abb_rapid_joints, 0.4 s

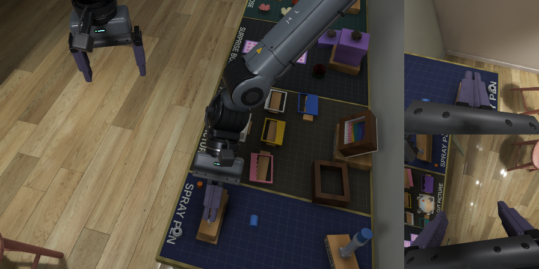R joints 136 0 -117 90 -61 46 -22, 459 41 303, 1 3 -100, 40 -91 -2, 94. L joints -61 141 30 111 -23 -37 -30, 615 280 107, 76 4 -64, 5 -100 0, 3. Torso joints 536. Base. Camera 881 335 752, -57 -16 -81, -27 96 0
T_ROB_R: MoveAbsJ [136.4,0.0,-117.5,89.8,-60.5,46.0,-22.5], vmax, fine, tool0;
T_ROB_R: g_MoveTo 94.0;
T_ROB_L: MoveAbsJ [-60.7,140.8,30.1,111.4,-22.5,-37.3,-30.4], vmax, fine, tool0;
T_ROB_L: g_MoveTo 3.1;
Set_torso [535.5];
Set_base [0.0,0.0,0.0];

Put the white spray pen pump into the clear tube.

T_ROB_L: MoveAbsJ [-59.5,140.5,30.3,111.9,-23.6,-36.7,-29.9], vmax, fine, tool0;
T_ROB_L: g_MoveTo 0.3;
Set_base [0.1,0.0,0.0];
